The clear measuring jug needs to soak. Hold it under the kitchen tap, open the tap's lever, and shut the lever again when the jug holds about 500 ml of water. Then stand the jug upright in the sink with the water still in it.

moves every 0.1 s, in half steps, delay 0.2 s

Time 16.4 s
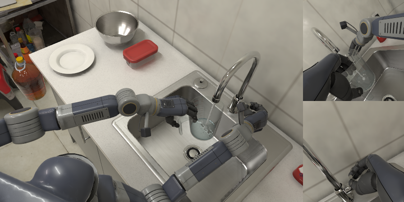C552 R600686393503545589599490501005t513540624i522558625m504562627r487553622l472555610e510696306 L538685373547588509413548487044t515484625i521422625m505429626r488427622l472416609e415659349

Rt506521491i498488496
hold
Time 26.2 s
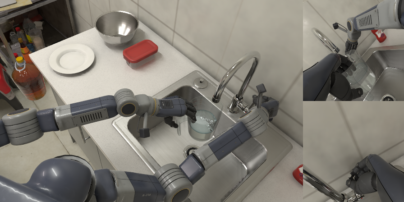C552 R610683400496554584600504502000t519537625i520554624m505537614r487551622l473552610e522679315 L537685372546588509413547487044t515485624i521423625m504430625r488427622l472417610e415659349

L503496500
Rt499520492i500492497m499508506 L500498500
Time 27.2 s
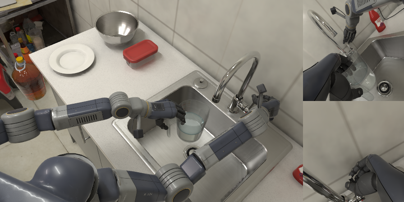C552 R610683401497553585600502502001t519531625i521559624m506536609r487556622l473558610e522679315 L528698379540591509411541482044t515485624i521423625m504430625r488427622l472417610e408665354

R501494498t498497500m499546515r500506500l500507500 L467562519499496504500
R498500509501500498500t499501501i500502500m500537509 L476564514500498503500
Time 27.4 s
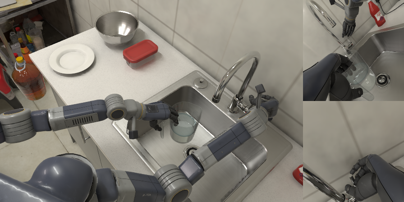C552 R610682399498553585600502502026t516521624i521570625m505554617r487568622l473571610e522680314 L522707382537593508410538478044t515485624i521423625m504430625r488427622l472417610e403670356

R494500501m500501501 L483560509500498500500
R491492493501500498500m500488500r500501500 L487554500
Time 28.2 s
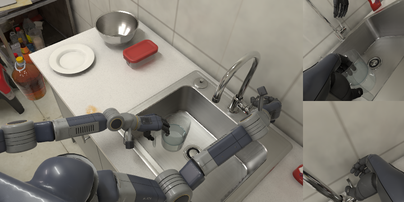C552 R610680396498552585600501502035t515522625i521571625m504572625r487572622l472574610e522682311 L518729385534594508409535476044t515485624i521423625m504429625r488427622l472417610e404677351

R481440457
R480440464
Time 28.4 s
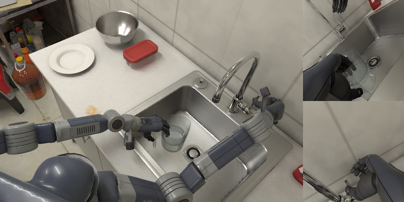C552 R609675392498552585600501502034t515522625i521571625m504571625r487572622l472574610e522682309 L519731385534594508409535476044t515485624i521423625m504429625r488427622l472417610e405677349

R484450472 Lt502452481m501519492r500507498l499502500
R487462477
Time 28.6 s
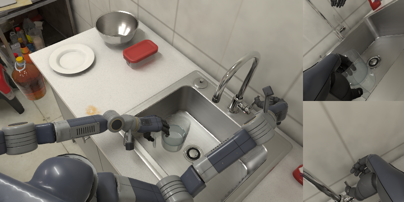C552 R606667386498552585600501502034t515522625i521571625m504571625r487572622l472574610e523682306 L518731385535593508410536477044t515485624i521423625m504429625r488427622l472417610e405677349

R492478488
Li500519496l499504501
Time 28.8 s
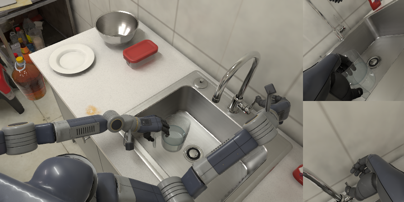C552 R605664384498552585600501502034t515522625i521571625m504571625r487572622l473574610e523681306 L518731385535593508410536477044t515485624i521423625m504429625r487427622l472417609e405677349

hold
hold
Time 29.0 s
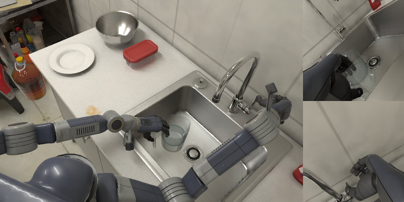C552 R605662384498552585600501502034t515522625i521571625m504571625r487572622l473574610e524681305 L518731385535593508410536477044t515485624i521423625m504429625r487427621l472417609e405677349

L497500498500500500500t500465490i500514498m501513495r500505499l499502500
Lt500489499i500504500m500504499r500501500l500501500
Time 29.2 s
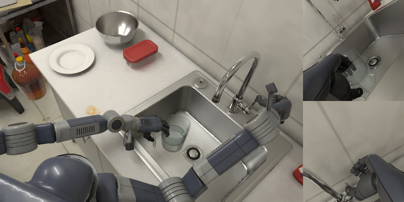C552 R605662384498552585600501502034t515522625i521571625m504571625r487572622l473574610e524681305 L518731385535593508410536477044t515485624i521423625m504430625r487427621l472417610e405677349

L495498496t500501500i500499500m500499500r500499500l500499500
L495496496t500502500i500498500m500498500r500498500
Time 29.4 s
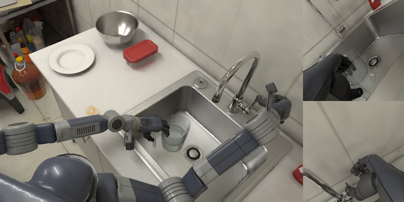C552 R605662384498552585600501502034t515522625i521571625m504571625r487572622l473574610e524681306 L519731385534594508409535477044t515486624i521423625m504429625r487427621l472417609e406677349

L495496496t500502500i500497500m500497500r500496500l500499500
L495494496t500504500i500496500m500495500r500496500l499495500
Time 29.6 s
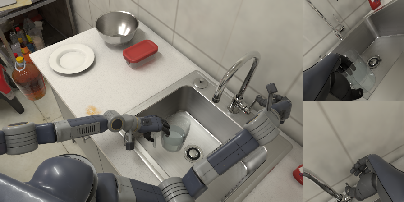C552 R605662384498552585600501502034t515522625i521571625m504571625r487572622l473574610e524681306 L519731385534594508409535477048t515488624i520421626m504428626r487426622l473416609e406676349

Lt500510499i501487499m500485499r500488500l500491498
L495490496t500514500i501481500m500480500r500482500l500486495
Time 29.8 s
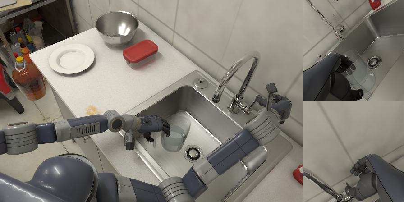C552 R605662384498552585600501502034t515522625i521571625m504571625r487572622l473574610e524681306 L519731385534594508409535477051t515489624i520419626m504426626r487424622l473415609e405677349

L495482496t500510500i500488500
L497472498t500504500i500498500l500494497
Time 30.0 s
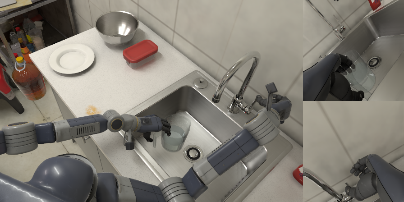C552 R605662384498552585600501502034t515522625i521571625m504571625r487572622l473574610e524681305 L518730385535594508409535477065t515495624i521411625m504417625r487417622l472408608e405677349

L497456498i500504500l499500500
L495438496l500503502
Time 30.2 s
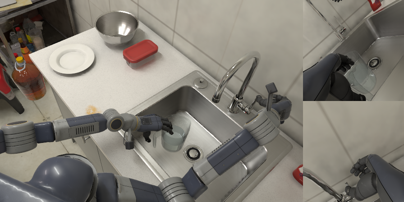C552 R605662384498552585600501502034t515522625i521571625m504571625r487572622l473574610e524681306 L518728384535593508409536477082t515502624i521403626m504406626r487406622l472401605e404677350

L489424494e479480532
L485414490
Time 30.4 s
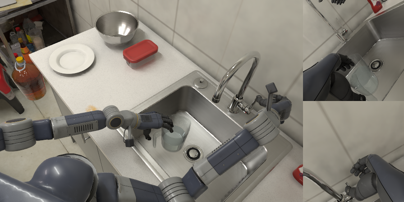C552 R605662384498552585600501502034t515522625i521571625m504571625r487572622l473574610e524681306 L519723385535593508409536477081t515501624i521406626m504405626r487405622l472401605e403676352

L479412488
L474414484
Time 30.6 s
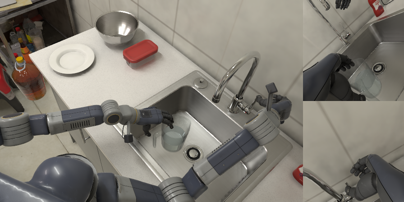C552 R605662384498552585600501502034t515522625i521571625m504571625r487572622l473574610e524681305 L517712384535593508410536477080t515501624i521406626m504405626r487405622l473405607e399673358

L471418485
L471424485
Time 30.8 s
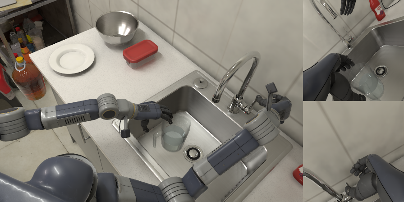C552 R605662384498552585600501502034t515522625i521571625m504571625r487572622l473574610e524681305 L515703383535593508410536476080t515501624i521406626m504405626r487405622l473406607e396672361

L476438486e488480518
L483454489
